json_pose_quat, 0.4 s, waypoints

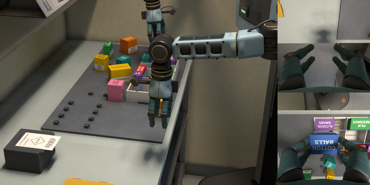R 350 -330 158, -14 8 -99, 49 87 0, 68, tips 19 -41 131, 19 43 131, -19 43 131, -19 -42 131. L 559 259 135, 0 0 -100, -51 -86 0, 49, tips 19 33 131, 19 -32 131, -19 -32 131, -19 32 131. Base. Camera 992 1365 810, -28 -85 -45, -95 31 0
{"right": {"position": [0.350, -0.330, 0.158], "rotation": [0.076, -0.254, -0.964, -0.019], "gripper": 0.068, "thumb": [0.019, -0.041, 0.131], "index": [0.019, 0.043, 0.131], "middle": [-0.019, 0.043, 0.131], "ring": [-0.019, -0.042, 0.131]}, "left": {"position": [0.559, 0.259, 0.135], "rotation": [0.002, -0.964, 0.266, 0.001], "gripper": 0.049, "thumb": [0.019, 0.033, 0.131], "index": [0.019, -0.032, 0.131], "middle": [-0.019, -0.032, 0.131], "ring": [-0.019, 0.032, 0.131]}, "base": [0.000, 0.000, 0.000]}

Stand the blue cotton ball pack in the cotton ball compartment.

{"right": {"position": [0.350, -0.327, 0.132], "gripper": 0.053, "thumb": [0.019, -0.037, 0.131], "index": [0.019, 0.036, 0.131], "middle": [-0.019, 0.035, 0.131], "ring": [-0.019, -0.035, 0.131]}, "left": {"thumb": [0.019, 0.032, 0.131], "index": [0.019, -0.033, 0.131]}}
